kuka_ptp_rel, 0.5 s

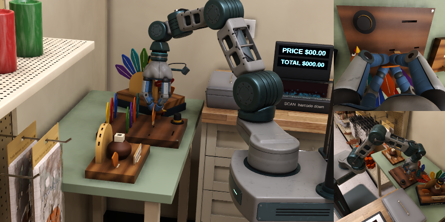R joints 83 -28 32 87 -27 68 -62, 370 -439 93, 5 22 -97, 84 51 16, 5, tips 0 -12 157, 12 0 156, 0 12 157, -12 0 158. Torso joints 582. Camera 461 1396 721, -7 -94 -33, -100 6 4

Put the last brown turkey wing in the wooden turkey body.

PTP_REL {A1 -2.30, A2 -10.94, A3 -11.39, A4 13.17, A5 1.47, A6 -4.60, A7 11.12}
GRIP(0.0)
